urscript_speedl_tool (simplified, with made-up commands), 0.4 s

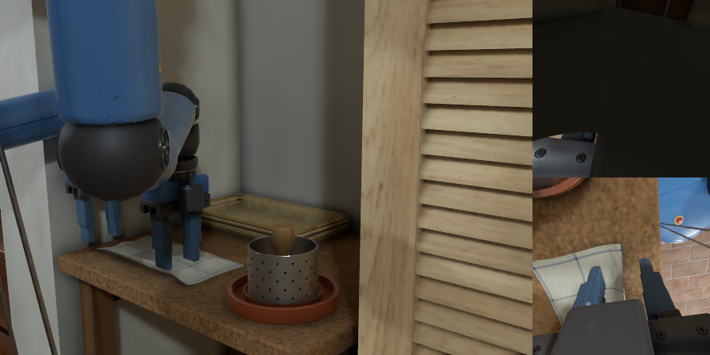R -137 287 866, -1 100 0, -68 0 -73, 42. L -292 287 1008, 0 100 0, 68 0 74, 42. Base. Camera 330, 0 19 98, 100 1 0

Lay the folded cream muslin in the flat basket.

right: speedl(in_tool([0.000, 0.000, -0.003, 0.00, 0.00, 0.00]), a=5)
right: rq_move(141)
left: speedl(in_tool([0.001, 0.000, -0.003, 0.00, 0.00, 0.00]), a=5)
left: rq_move(141)
set_base([0.000, 0.000, 0.000])
